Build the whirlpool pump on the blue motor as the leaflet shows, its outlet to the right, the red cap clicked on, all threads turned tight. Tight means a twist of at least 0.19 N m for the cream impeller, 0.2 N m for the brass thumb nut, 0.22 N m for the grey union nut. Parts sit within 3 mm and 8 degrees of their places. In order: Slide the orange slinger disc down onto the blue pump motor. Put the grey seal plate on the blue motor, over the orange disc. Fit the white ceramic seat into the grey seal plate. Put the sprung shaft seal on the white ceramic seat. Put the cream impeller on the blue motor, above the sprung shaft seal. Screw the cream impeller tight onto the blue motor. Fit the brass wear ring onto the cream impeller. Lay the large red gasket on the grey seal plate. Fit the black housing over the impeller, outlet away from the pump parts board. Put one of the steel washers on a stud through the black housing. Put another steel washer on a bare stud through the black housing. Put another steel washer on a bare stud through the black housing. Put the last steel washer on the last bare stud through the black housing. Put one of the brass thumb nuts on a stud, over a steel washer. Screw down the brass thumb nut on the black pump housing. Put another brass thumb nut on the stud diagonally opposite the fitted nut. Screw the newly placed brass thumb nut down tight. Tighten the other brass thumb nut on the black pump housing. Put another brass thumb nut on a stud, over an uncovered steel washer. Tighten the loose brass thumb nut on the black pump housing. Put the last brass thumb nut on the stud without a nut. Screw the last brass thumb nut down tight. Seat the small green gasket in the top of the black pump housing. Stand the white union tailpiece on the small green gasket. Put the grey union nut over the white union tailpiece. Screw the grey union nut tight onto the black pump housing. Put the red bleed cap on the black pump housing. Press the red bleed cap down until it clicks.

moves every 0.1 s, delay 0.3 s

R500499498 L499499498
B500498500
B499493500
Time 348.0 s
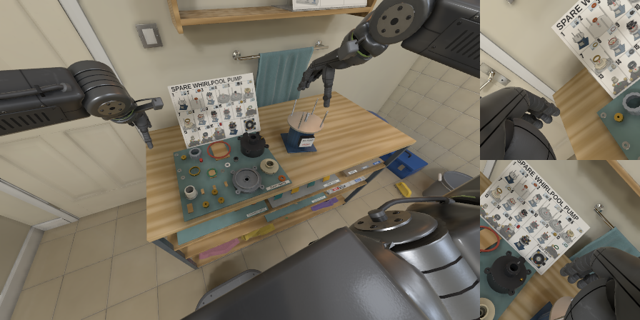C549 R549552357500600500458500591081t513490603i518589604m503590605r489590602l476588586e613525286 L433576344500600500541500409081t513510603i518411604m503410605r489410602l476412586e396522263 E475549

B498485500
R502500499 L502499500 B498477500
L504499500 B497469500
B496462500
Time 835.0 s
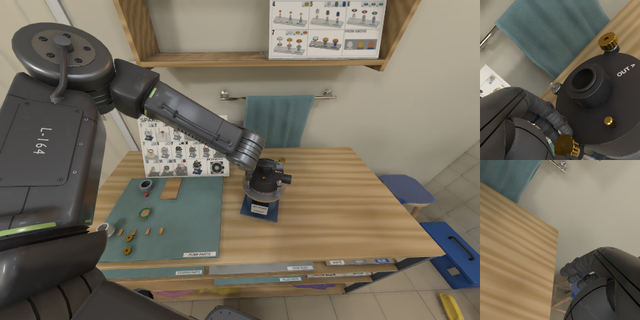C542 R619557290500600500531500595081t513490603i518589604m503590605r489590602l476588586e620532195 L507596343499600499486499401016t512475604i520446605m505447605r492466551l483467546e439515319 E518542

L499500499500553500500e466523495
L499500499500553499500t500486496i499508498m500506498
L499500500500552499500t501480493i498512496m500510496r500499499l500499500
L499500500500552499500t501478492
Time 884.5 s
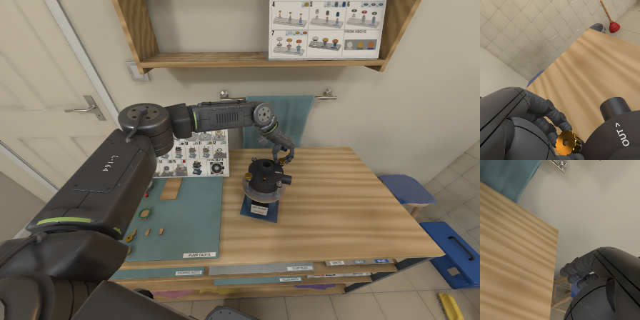C542 R619558290500600500531500595081t513490603i518589604m503590605r489590602l476588586e620533195 L538597362500600499400500498021t518478605i521441606m504446604r492464547l482465543e449546329 E518542

L499499497501484500500t497501500i499501500m501499501r500502503l501502503
L500498496501480500500t496501500m501498501r500502505l500501503
L499498496501482499500m501499500
Ll500500501
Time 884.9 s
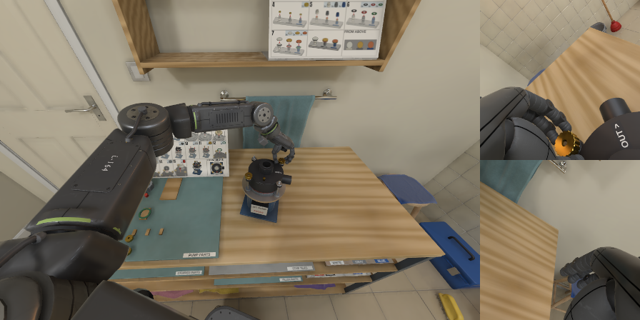C542 R619558290500600500531500595081t513490603i518589604m503590605r489590602l476588586e620533195 L538597362499600499400499495024t517478605i521441606m504444604r492464547l482465543e449546329 E518542

Lr500500502l500500501
Ll500500501
Lr500500502l500500501
Lr500500502l500500501
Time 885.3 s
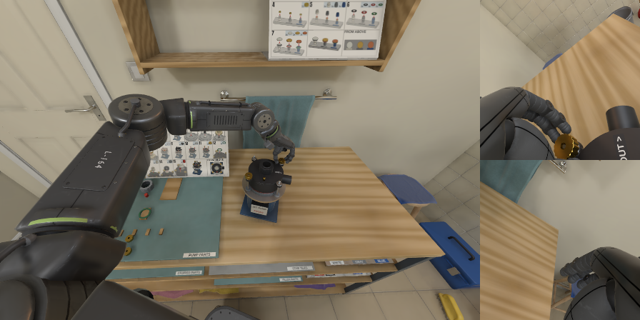C542 R619558290500600500531500595081t513490603i518589604m503590605r489590602l476588586e620533195 L538597362500600500403500477025t513479605i520441606m505442605r492466552l482466546e447541329 E518542

L499499499l500500501
Lt499495500i500506500m500505500l501501503
Lr500500501
Lt500495500i499506500
L498500500t500499500i499505500m500501500
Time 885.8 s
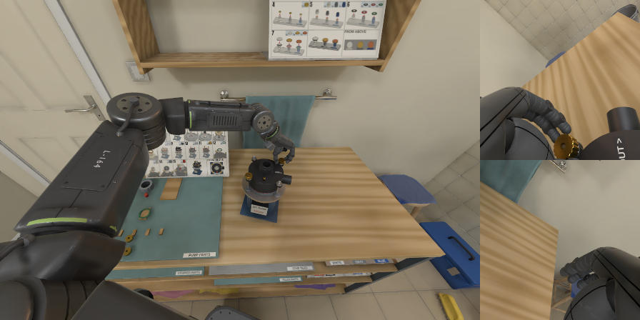C542 R619558290500600500531500595081t513490603i518589604m503590605r489590602l476588586e620533195 L538597361500600500403500475025t513479605i520441606m505442605r492466555l481466548e447541329 E518542

Lt501485495i499507497m500507497r500500499l500500499
Lt503471488i498514495m499513494r500500497l500500498
Lt503468486i497515494m499515493l501500498
Lt503471487l501500498
Lt503469485i497516493m500516492r500500498l501500498
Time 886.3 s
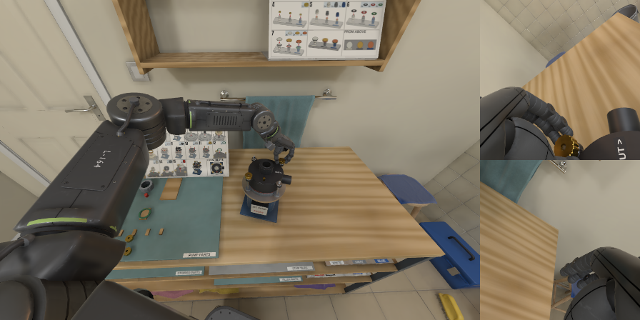C542 R619558290500600500531500595081t513490603i518589604m503590605r489590602l476588586e620533195 L538597361500600500403500475018t513476605i520447606m505445606r492466556l482467550e447541329 E518542

Lt504466482i498519492m500518491r500500498
L498499500500503500500t504465481m500519491r500500498l500500498
L498499500500512500500r500500498l500500498
L499499500500518500500r500500498
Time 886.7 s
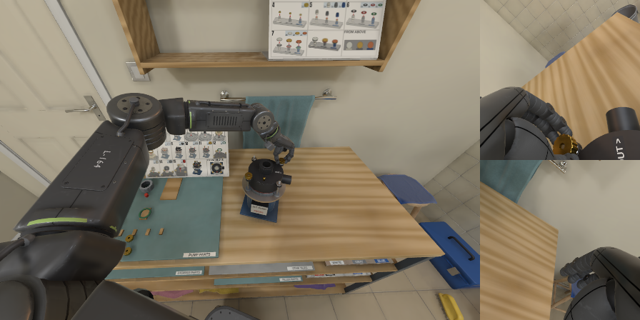C542 R619558290500600500531500595081t513490603i518589604m503590605r489590602l476588586e620533195 L538597362500600500403500476016t513474604i519447605m504445605r492466553l483467547e447541329 E518542

L499499499500519500500
L499499498500517500500r500499498l500499498
L498499498500515500500e507508501
L498499497500513500500
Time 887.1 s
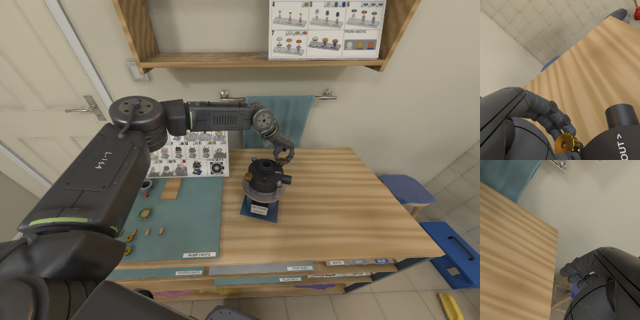C542 R619558290500600500531500595081t513490603i518589604m503590605r489590602l476588586e620533195 L538597362500600500401500484015t516474604i524449605m509446605r492467550l482467545e447543329 E518542

L498499497500510500500
L498499497500507500500t498465480m496517491r500499499l500499499
L498499497500506500500
L498499497500505500500
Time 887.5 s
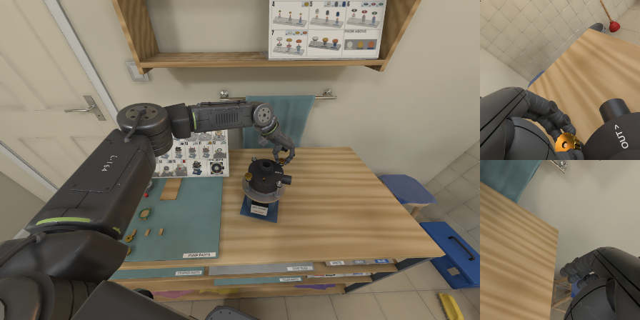C542 R619558290500600500531500595081t513490603i518589604m503590605r489590602l476588586e620533194 L538597362500600501400500500014t519474604i524448605m508447605r492466548l482466543e449546329 E518542

L499499499500505500500t497466481r499499499l500499500
L499499500500506500500t497469484i493514494m500517492
L500499499500508500500t496472487i493513495m500515493
L499499500500510500500t496472486
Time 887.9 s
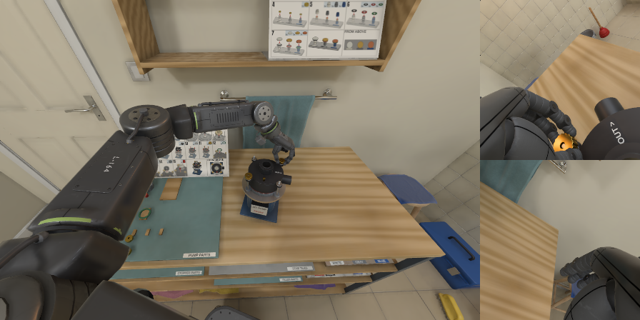C542 R619558290500600500531500595081t513490603i518589604m503590605r489590602l476588586e620533195 L538597361500600501400500507012t518472604i524450605m505446605r492465548l482465543e450547330 E518542

L499499501500512500500t497468483i496516493m500517492
L499499501500512500500t498466481i496518492m500518491
L499499501500513500500t497467482
L499499500500513500500
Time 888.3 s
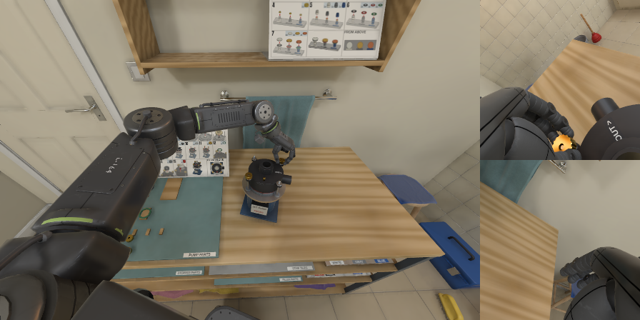C542 R619558290500600500531500595081t513490603i518589604m503590605r489590602l476588586e620533195 L538597361500600500401500515013t516473604i521448605m504446605r491464547l482465543e451549330 E518542

L499499502500513500500
L500499503500512500500t496467482m504518491
L500499503501512500500
L500499502501511499500t494468482
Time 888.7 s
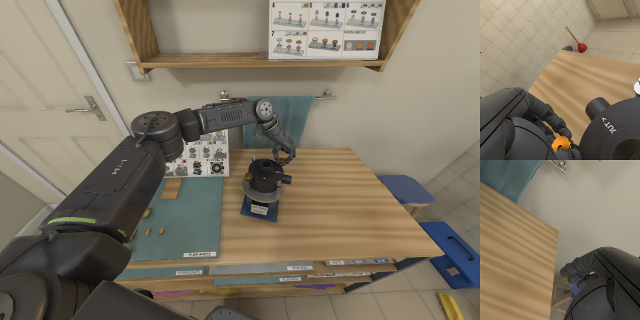C542 R619558290500600500531500595081t513490603i518589604m503590605r489590602l476588586e620533196 L538597361500600500404500528012t517472604i518448605m500448604r491464547l482465543e454551330 E518542

hold
Lt491467482m502517491
hold
hold
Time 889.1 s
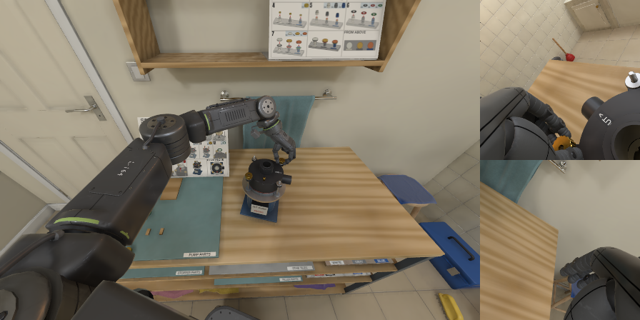C542 R619558290500600500531500595081t513490603i518589604m503590605r489590602l476588586e620533195 L538597361500600500408500540012t519472604i517448605m502448604r491464547l482465543e458552330 E518542

hold
L499500500500500500500
hold
hold
hold
L499500500500500500500
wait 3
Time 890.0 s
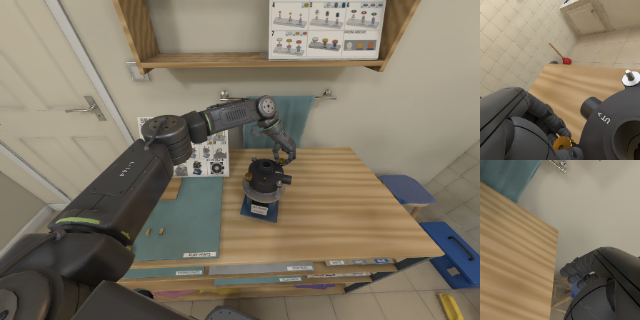C542 R619558290500600500531500595081t513490603i518589604m503590605r489590602l476588586e620533195 L538597361501600500409501542012t519472604i517448605m503448605r491464547l482465543e458553330 E518542

Lt493473487i500515494m501514493
Lt496491497i500505498m501505498
Lt500501500i500499500m500499500
Li499498500
Lt499502500i499498500m500498500
Lt499502500i499498500m500498500
Lt498503500i499497500m500496500
L498499499t498503500i499497500m500496500
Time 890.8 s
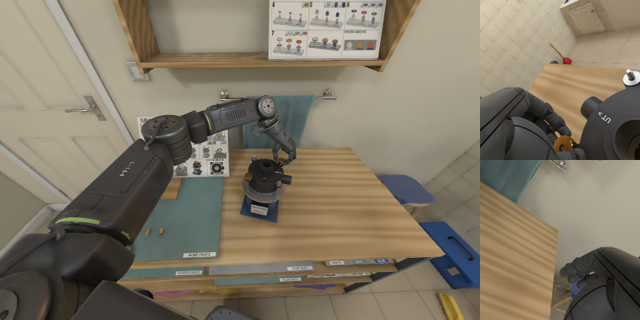C542 R619558290500600500531500595081t513490603i518589604m503590605r489590602l476588586e620533195 L538597361500600500410500543017t521475604i518445605m502446605r491464547l482465543e458553330 E518542

L499499499500498500500t498503500m500498500
L499498500501487501500i500501500m500501500
L499498502501473501500t498502500i501501500m501501500r500500501l500501502
L498498502501459501500t496501500i502500500m502500500r500501503l500501503
L497498502500449500500t496501500i502499500r501503504l501502505e471473499
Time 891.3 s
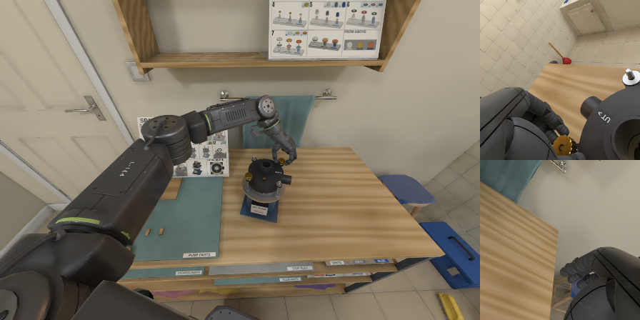C542 R619558290500600500531500595081t513490603i518589604m503590605r489590602l476588586e620533195 L538597361500600500409500542024t519478604i517442605m502442605r491464547l482465543e458553330 E518542

L497499500500444499500t496500500i502499500m502499500r500501505
L498498500500445498500l501501503
L498498499500459498500r500499503
Lr500500502l500500501
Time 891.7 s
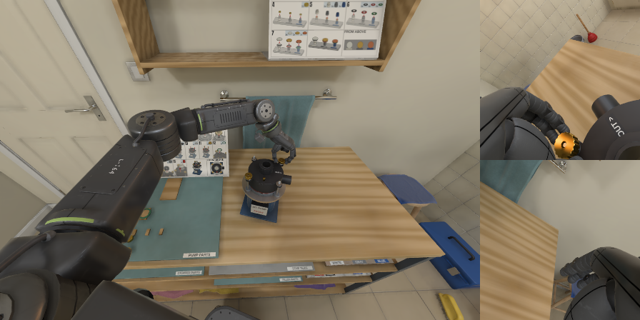C542 R619558290500600500531500595081t513490603i518589604m503590605r489590602l476588586e620533195 L538597362498600501400498509025t516479604i518442605m504443605r491465550l482466545e451549330 E518542

Ll500500501
Lr500500501l500500501
Lr500500501
hold
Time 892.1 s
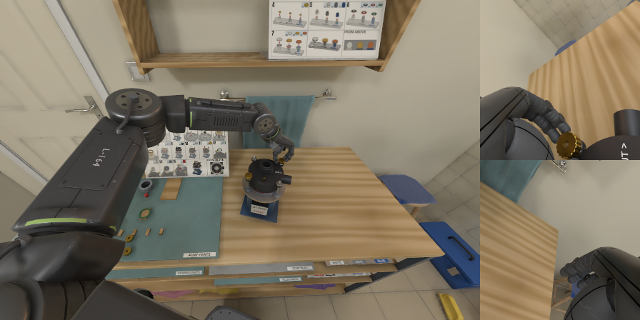C542 R619558290500600500531500595081t513490603i518589604m503590605r489590602l476588586e620533195 L537597362499600500408499461025t513479604i520442605m505442605r492466554l482467549e447538329 E518542

Lt499499500i500502500m500502500l500500501
L499500497t499497500i500505500m500504500
L499500496
Lt500497501i501500500m500504501
L498500497500501500500t500497501i500499500m500504501
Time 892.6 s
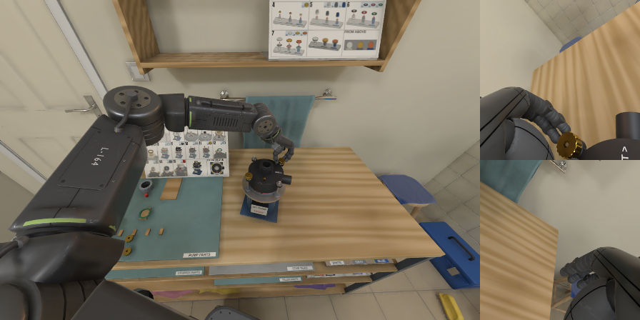C542 R619558290500600500531500595081t513490603i518589604m503590605r489590602l476588586e620533195 L537597362499600500409499459024t513479604i520443605m505443605r492466555l482467550e447537328 E518542

L498499498500508500500t500497500m500499500
L499499498500516500500t501494498i499507499m500504498l501500499
L499500499499519500500t502480492i498514496m500512494r500500498l501500498
L499500499499518499500t504468484i497521492m499519491
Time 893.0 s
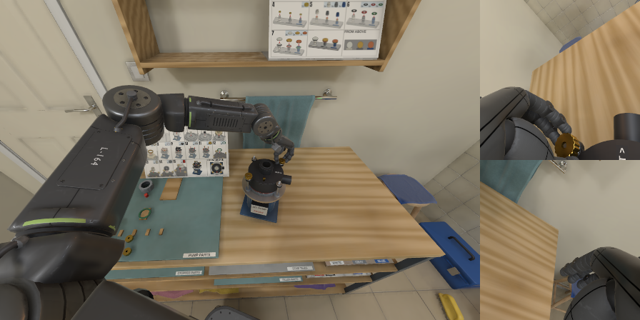C542 R619558290500600500531500595081t513490603i518589604m503590605r489590602l476588586e620533195 L537597362499600500409499459020t512476605i520443606m505446606r492466555l482467550e447537328 E518542

L499499498500516499500t504466482i497521491m499519490r500500498l500500498
L499499498500514499500t503466482i497521492r500500498l500500498
L499499499500513499500t501473487i499517494m503512494r500500498e504507501
L499499499500513500500t500476490i500516495m505509496r500500498l501500498
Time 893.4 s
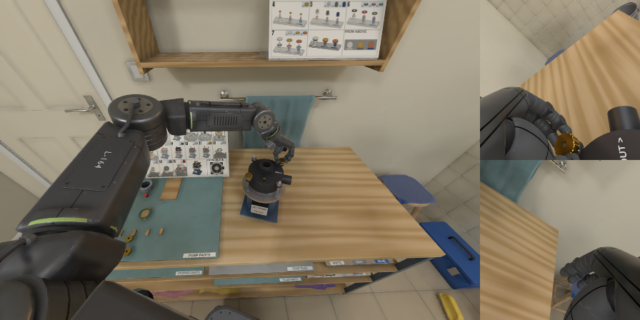C542 R619558290500600500531500595081t513490603i518589604m503590605r489590602l476588586e620533194 L538597361499600500403499476015t514474604i519445605m503448604r492466553l482467549e447541329 E518542

L499499499500513500500r500500498
L500499498500513500500t498473487i498518493m502512494r500500498l500499498
L500499496500513500500t497471486i496519493r500500498l500500498
L499499496500513500500t496469485m500513494r500500498l500500498
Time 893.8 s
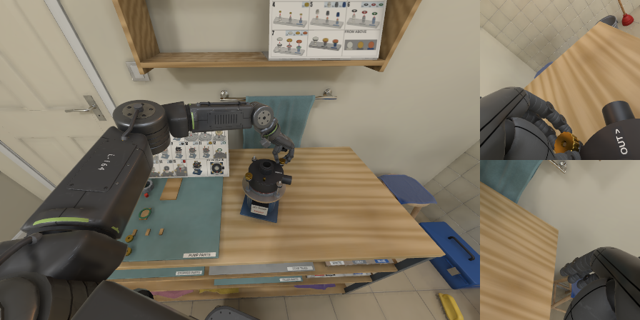C542 R619558290500600500531500595081t513490603i518589604m503590605r489590602l476588586e620533194 L538597362500600500400500490014t516474604i521445605m503449604r492466551l482467546e448544329 E518542

L499499496500511500500t495470485m500512494r500499498l500499498
L499499496500508500500t494471486l500499499
L500499496500506500500
L500499496500506500500t492472486r500499499l500499499
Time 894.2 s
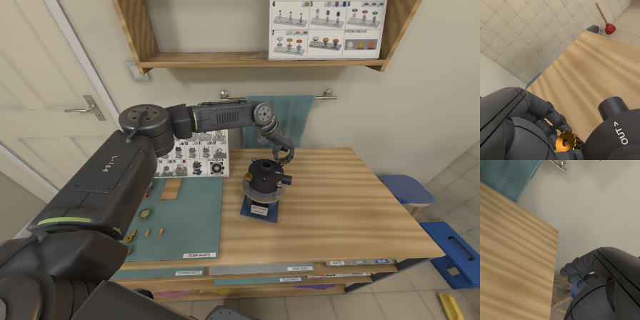C542 R619558289500600500531500595081t513490603i518589604m503590605r489590602l476588586e620533194 L538597362499600500400499503014t518473604i520444606m504450604r492466549l482467544e449547329 E518542

L500499496500506500500
L500499496500505500500
L499499498500499500500t490472487m502510495r499499499
hold
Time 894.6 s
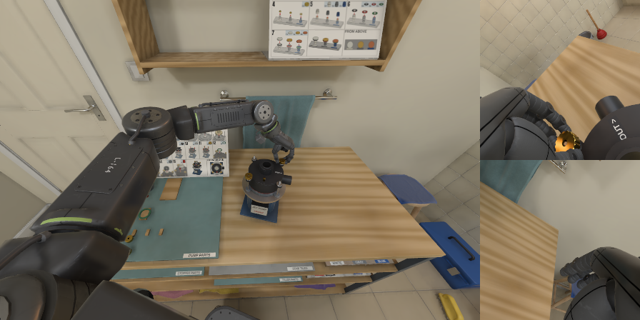C542 R619558289500600500531500595081t513490603i518589604m503590605r489590602l476588586e620533194 L538597362500600500400500509013t518473604i519444606m503451604r492465548l482465543e450548329 E518542

Lt489472486
hold
Lt488472486
L499499499500500500500
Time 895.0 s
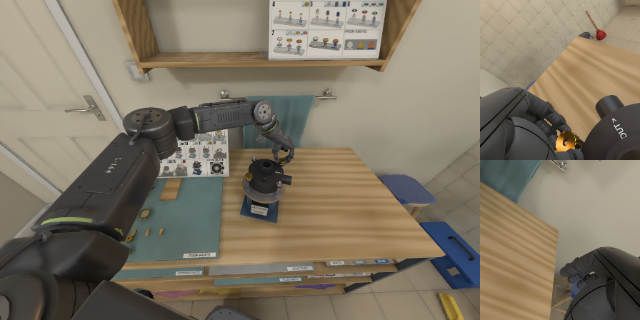C542 R619558290500600500531500595081t513490603i518589604m503590605r489590602l476588586e620533194 L538597362500600500400500509014t519474604i520444606m504451604r491464547l482465542e450548329 E518542

hold
Lt488472486i498519493m501509496
Lt494472487i497522492m500511496
Lt513482492i497519493m499511494
Lt513490497i497517494m499512494
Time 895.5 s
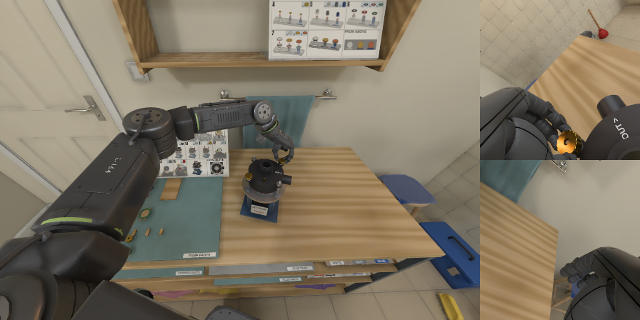C542 R619558290500600500531500595081t513490603i518589604m503590605r489590602l476588586e620533194 L538597363500600500400500508009t506469602i520444606m505452604r491464547l482465542e450548329 E518542

Lt513490496i498516494m499514493
Lt511489495
Lt510494498i497513495m498511494r500500501l500500501
Lt506509503i497504498m498501498r500501503
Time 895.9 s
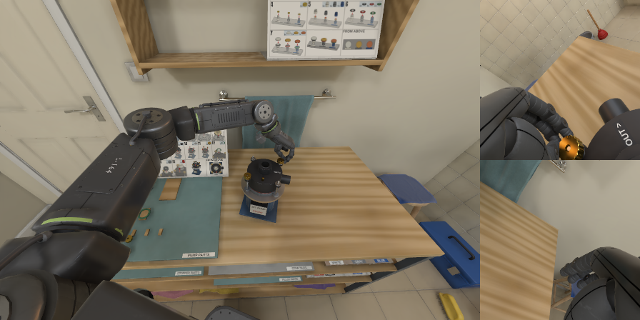C542 R618558290500600500531500595081t513490603i518589604m503590605r489590602l476588586e619532195 L538597363500600500400500508000t504455597i520450605m506452604r491464547l482465542e450549330 E518542

Lt506524507i498493500m498490501r500502507l501502504
Lt506529507i500489500m499486501r500501505l501502505
Lt507534508i500489500l500501503
Lt510535507i499492500m499493501r500500502l500500502
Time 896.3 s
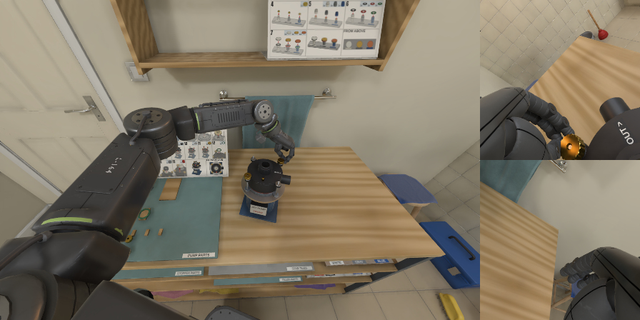C542 R618558290500600500531500595081t513490603i518589604m503590605r489590602l476588586e619532194 L538597362500600500400500508000t505455597i521448606m507451605r491465548l481465543e450548329 E518542

Lt512528504i499497500m499498500l500500501
Lt504504501i499500500r500500502
Lt500493500i500501500m500500499l500500501
Lt497489500r500500501l500500501
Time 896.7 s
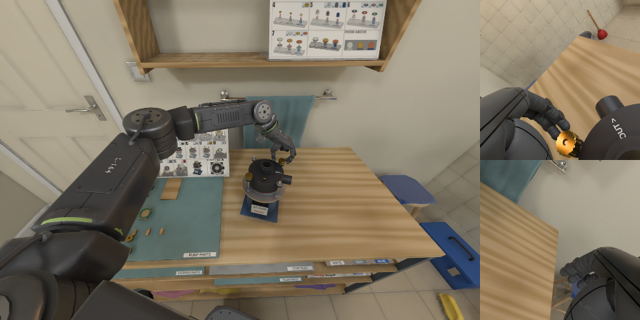C542 R619557290500600500531500595081t513490603i518589604m503590605r489590602l476588586e620533195 L538597363500600500400500509039t512488604i520437605m506438606r491466553l482466547e451549330 E518542

Li500501500l500500501
Lr500501501
Ll501500501
hold
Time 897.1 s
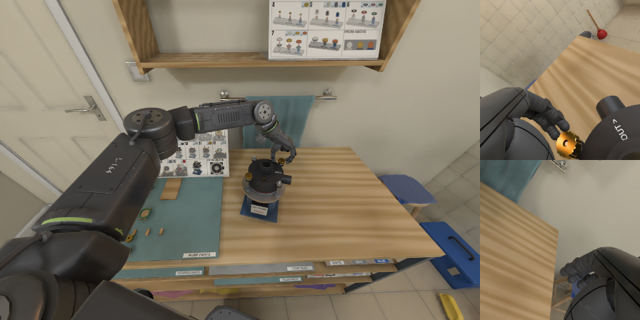C542 R619558290500600500531500595081t513490603i518589604m503590605r489590602l476588586e620533195 L538597362500600500400500508036t513486605i520437605m505438605r491466555l482467549e450549330 E518542

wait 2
L498494498
L498486498
L498477498
L499471498
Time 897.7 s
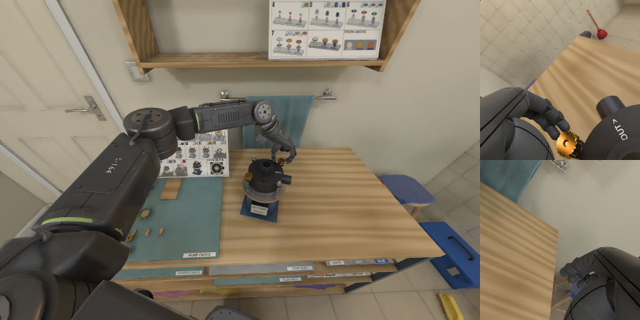C542 R619558290500600500531500595081t513490603i518589604m503590605r489590602l476588586e620533195 L538597362500600500400500508034t513484605i520438605m505438605r491466556l482467550e451549330 E518542

L499474498
L499482499500501500500
hold
hold
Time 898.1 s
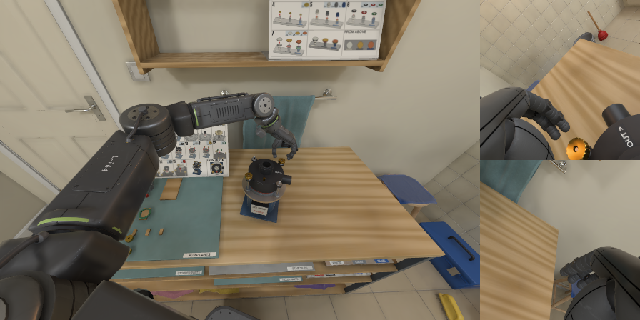C542 R619558290500600500531500595081t513490603i518589604m503590605r489590602l476588586e620533195 L537591362500600500400500508034t513484605i520438605m505438605r491466556l482467550e450546330 E518542

L499499499500500500500
hold
hold
L496499500
L485498504500498500500i500499500m500499500
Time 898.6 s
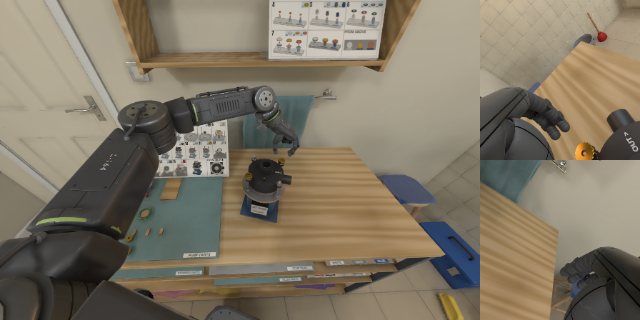C542 R619558290500600500531500595081t513490603i518589604m503590605r489590602l476588586e620533195 L538587362500600500400500509034t513484605i520438605m505438605r491466556l482467550e451545329 E518542

L470497508500495500500e477497499
L452498513500492500500e462496497
L438499516500490500500e451497494
L429501516500489500500e444499490
L426502514500488500500
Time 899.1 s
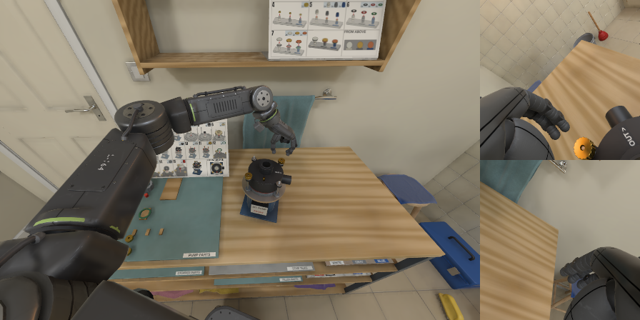C542 R619558290500600500531500595081t513490603i518589604m503590605r489590602l476588586e620533195 L535587363499600500400499507034t513484605i520437605m505437605r491466556l482467550e448544329 E518542

L424504511500488500500
L424505508500489500500
L423507504500489500500e443506475
L423508500500490500500e446505472
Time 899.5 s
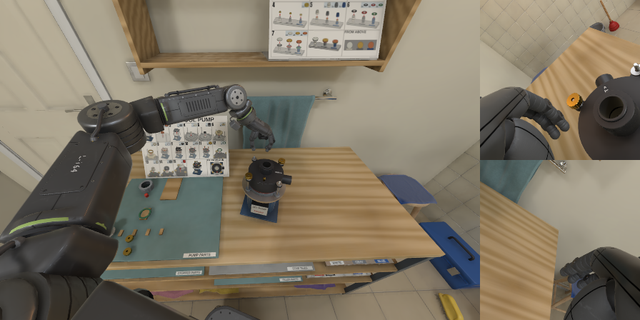C542 R619558290500600500531500595081t513490603i518589604m503590605r489590602l476588586e620533195 L515587368500600500400500496035t513484605i520437605m505437605r491466556l482467550e431544327 E518542

L423510496499491500500
L424510493499492500500
L425512489499493500500
L425513486499494501500
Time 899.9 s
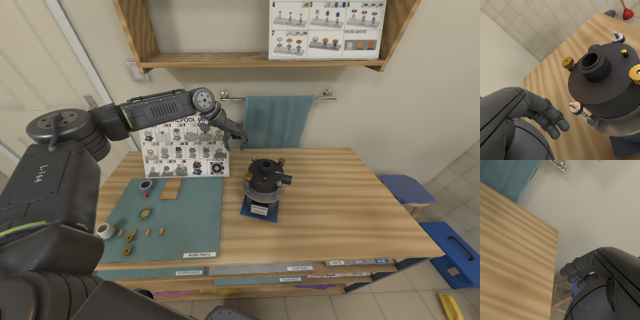C542 R619558290500600500531500595081t513490603i518589604m503590605r489590602l476588586e620533195 L492589370500600501401500484035t513484605i520437605m505437605r491466556l482467550e413545320 E518542

L426515482500495501500
L428516478
L430519474
L431520471
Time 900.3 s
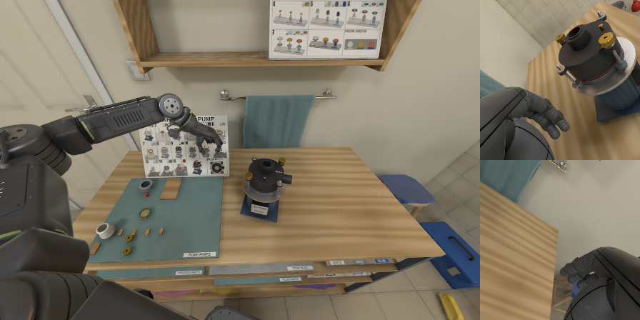C542 R619557290500600500531500595081t513490603i518589604m503590605r489590602l476588586e621532195 L469592368501600500403501476035t513484605i520437605m505437605r491466556l482467550e398548308 E518542

L434521468499501500500
L436523464499503500500
L439525461499504500500
L441527458500506500500
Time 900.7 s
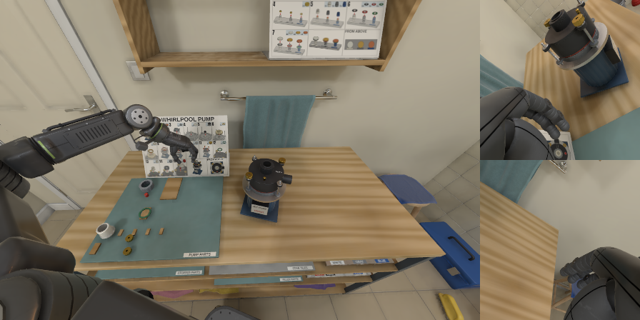C542 R619557290500600500531500595081t513490603i518589604m503590605r489590602l476588586e621532195 L448598361500600501404500473035t513484605i520437605m505437605r491466556l482467550e386552294 E518542

L445528455500508501500
L447530452500509501500
Re501500500 L451532449499511501500e491505456
L455533447499512500500e493505458
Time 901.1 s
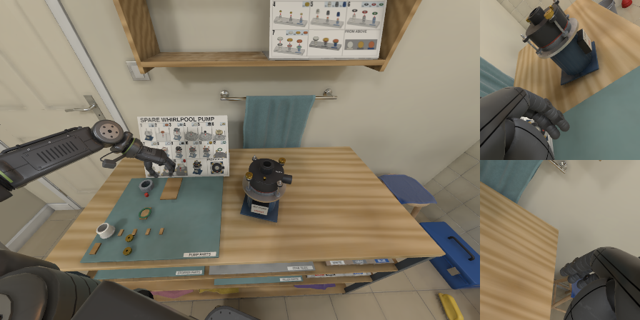C542 R619557290500600500531500595081t513490603i518589604m503590605r489590602l476588586e621532195 L429605350501600501403501476035t513484605i520437605m505437605r491466556l482467550e379555279 E518542

L460535446499513500500e495505459
L464537446499513500500e497504463
L469536449500513500500e499505468
L475534453500512500500e499502474
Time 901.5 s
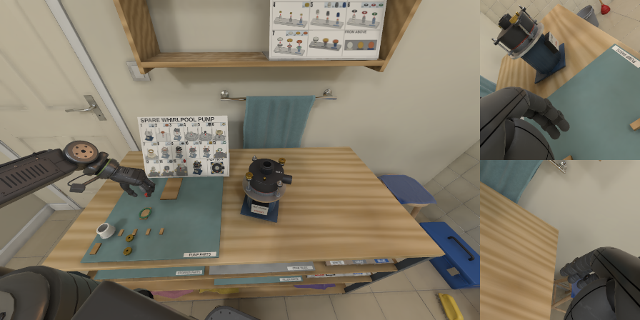C542 R619557290500600500531500595081t513490603i518589604m503590605r489590602l476588586e621533195 L413615336500600501401500486035t513484605i520437605m505437605r491466556l482467550e375556265 E518542

L482532464500509500500e500501484
L489530475499506501500e500501494
L494520487e500501499
hold
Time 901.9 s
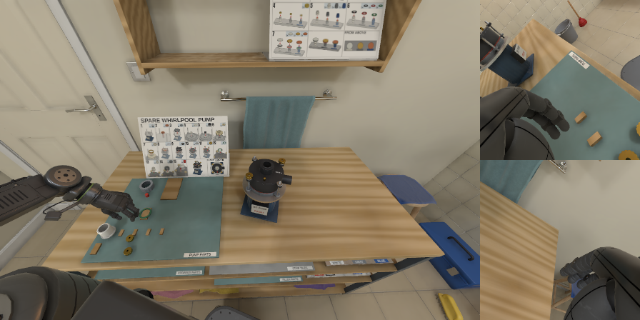C542 R619558290500600500531500595081t513490603i518589604m503590605r489590602l476588586e621533196 L403627320501600501400501500035t513484605i520437605m505437605r491466556l482467550e374558254 E518542

L499504497500501500500
hold
hold
hold
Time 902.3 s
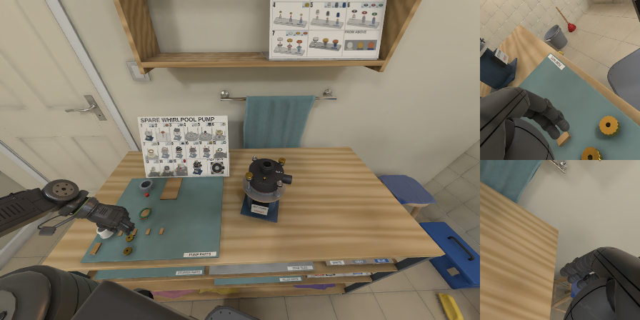C542 R619557290500600500531500595081t513490603i518589604m503590605r489590602l476588586e621533196 L400634314500600500400500505035t513484605i520437605m505437605r491466556l482467550e374558252 E518542

L501510500
L501520500
L502528500
L501530499
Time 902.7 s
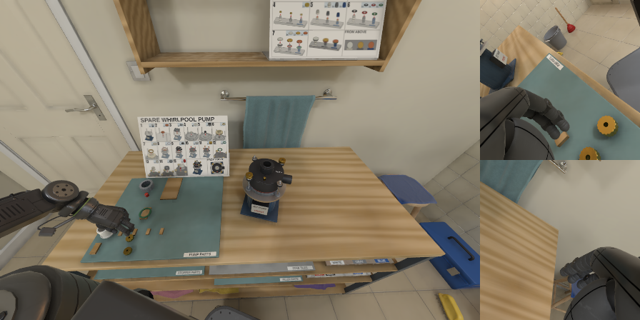C542 R619557290500600500531500595081t513490603i518589604m503590605r489590602l476588586e621533196 L400634314500600500400500506035t513484605i520437605m505437605r491466556l482467550e374558252 E518542

L501527499
L500521499500500501500
L500513499
hold
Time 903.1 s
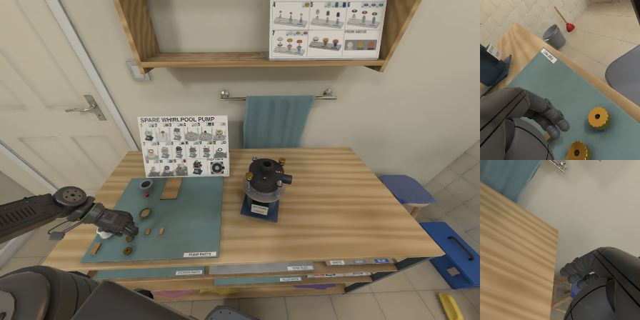C542 R619557290500600500531500595081t513490603i518589604m503590605r489590602l476588586e621533196 L400642314501600500400501506035t513484605i520437605m505437605r491466556l482467550e374559256 E518542

hold
L500501499
hold
hold
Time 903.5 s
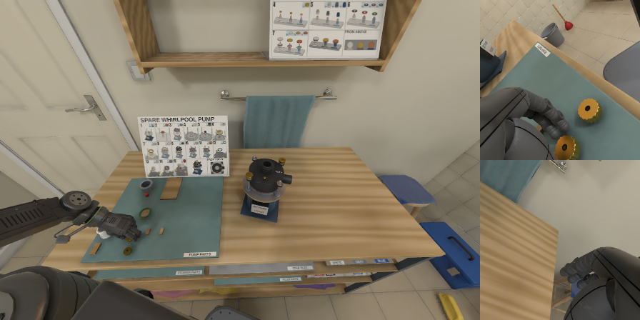C542 R619557290500600500531500595081t513490603i518589604m503590605r489590602l476588586e621533196 L400647314500600500400500506035t513484605i520437605m505437605r491466556l482467550e375559259 E518542

Lt500496500i500503500m500503500
Lt500494500i500506500m500505500
Lt500494500
Lt500494500i500506500m500505500
Lt500495500i500506500m500505500
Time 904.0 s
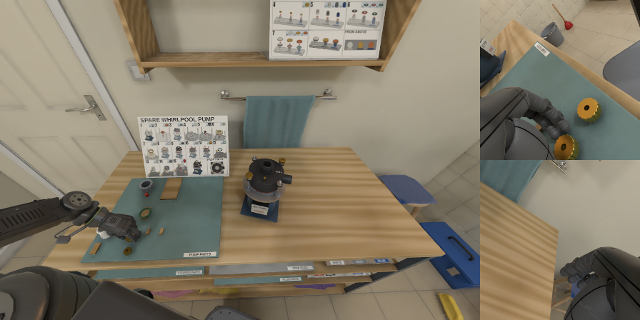C542 R619557290500600500531500595081t513490603i518589604m503590605r489590602l476588586e621533196 L400647314500600500400500506032t513483605i520438605m505438605r491466556l482467550e375559260 E518542

Lt500495500i500506500m500505500
Lt500499499i500501499m500505500
Lt500494498i499503499m500502499
Lt501488496i499505498m500503498r500500498l500500498
